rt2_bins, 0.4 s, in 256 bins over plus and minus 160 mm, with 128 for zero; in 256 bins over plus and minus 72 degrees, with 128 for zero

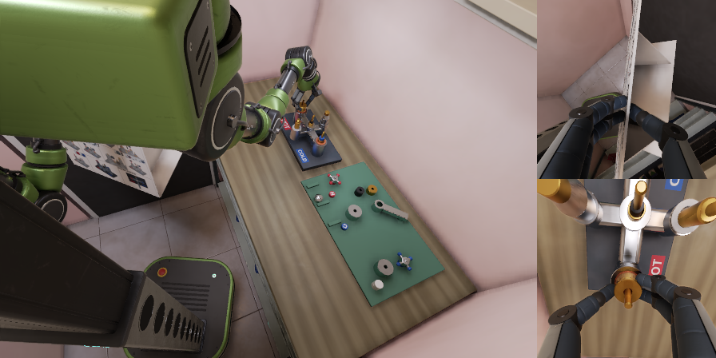R 698 -483 963, 0 1 -100, -55 84 1, 26, tips 0 -22 144, 12 21 145, -12 22 146. L 405 223 1072, -4 29 -96, 94 -32 -13, 0, tips 0 7 144, 12 -6 146, -12 -7 146. Base. Camera -175 -321 1671, 56 -4 -82, 5 -100 8

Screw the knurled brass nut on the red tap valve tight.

0 128 127 127 128 128 137 235 128 128 128 128 129 129 128 127 127 128 128 128 128 128 128 255 128 128 128 128 128 128 128 128 128 128 128 128
